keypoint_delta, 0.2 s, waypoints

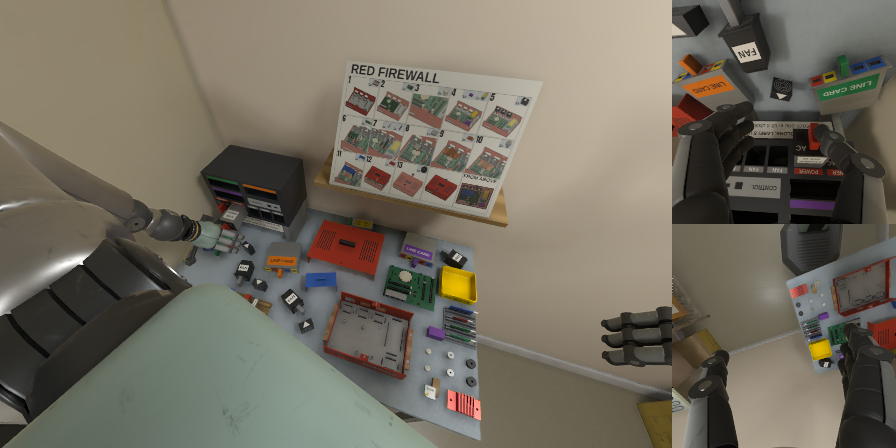R 410 324 45, 0 100 0, -83 0 56, 126, tips 0 -75 145, 23 74 147, 0 74 147, -23 74 147. L -360 652 487, 22 86 47, -90 0 43, 70, tips 0 45 145, 23 -43 147, 0 -43 147, -23 -43 147. Base. Camera 1653, 0 76 64, 100 0 0

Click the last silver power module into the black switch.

R500500500 L506500511507498500498499502t500500500i500500500m500500500r500500500 B500500500
